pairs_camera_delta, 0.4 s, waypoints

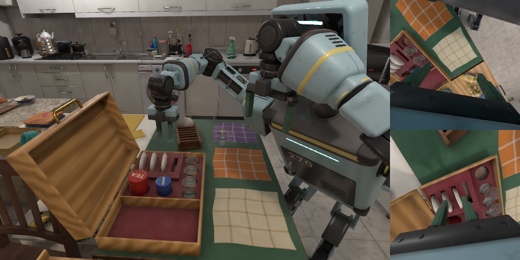R -120 21 875, 0 89 45, 97 10 -20, 33. L 192 -27 585, 1 89 46, 59 37 -72, 110. Base. Camera 1386, -1 -89 -46

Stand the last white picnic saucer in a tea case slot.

R: position x=-10 y=-71 z=+97 rotation rx=+4.7 ry=+18.6 rz=+14.9 | L: position x=+0 y=+0 z=+0 | base forward=+0 left=+0 turn_left=+0.0
